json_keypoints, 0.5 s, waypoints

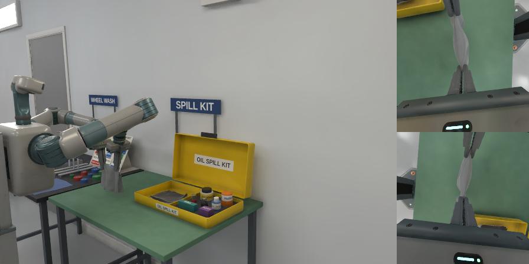R 538 22 193, 2 26 -97, 100 -1 1, 3. L 539 164 177, 2 -8 -100, -100 -1 -2, 4. Base. Camera -503 -1559 697, 73 66 -16, 67 -74 -1
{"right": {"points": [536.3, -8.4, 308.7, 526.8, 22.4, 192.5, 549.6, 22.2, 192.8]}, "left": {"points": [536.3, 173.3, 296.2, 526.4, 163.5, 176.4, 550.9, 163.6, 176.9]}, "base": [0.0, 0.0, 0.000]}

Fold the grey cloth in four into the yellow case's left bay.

{"right": {"points": [586.5, -95.8, 348.3, 589.5, -65.9, 231.7, 609.4, -66.5, 233.8]}, "left": {"points": [586.5, 84.3, 335.0, 590.0, 74.5, 215.0, 609.9, 74.8, 217.2]}}
